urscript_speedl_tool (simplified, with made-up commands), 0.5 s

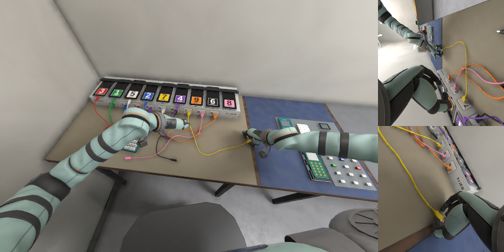R 299 569 318, 9 99 5, -46 0 89, 12, tips 14 22 91, 14 56 92, 5 36 63. L -33 437 330, 8 69 72, -99 0 11, 12, tips 14 -22 90, 14 -57 91, 5 -37 63. Base. Head -9 46. Camera 1332, 2 81 58, 100 -2 0

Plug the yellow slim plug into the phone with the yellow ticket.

right: speedl(in_tool([0.002, 0.000, 0.011, 0.00, 0.00, 0.00]), a=5)
right: rq_move(235)
right: set_thumb([0.000, 0.011, -0.001])
right: set_index([0.000, -0.008, -0.001])
right: set_middle([0.000, 0.000, 0.000])
left: speedl(in_tool([0.000, 0.000, 0.000, 0.00, 0.00, 0.00]), a=5)
left: rq_move(216)
left: set_thumb([0.000, 0.000, 0.000])
left: set_index([0.000, 0.000, 0.000])
left: set_middle([0.000, 0.000, 0.000])
set_base([0.000, 0.000, 0.000])
set_head([0.00, 0.00])
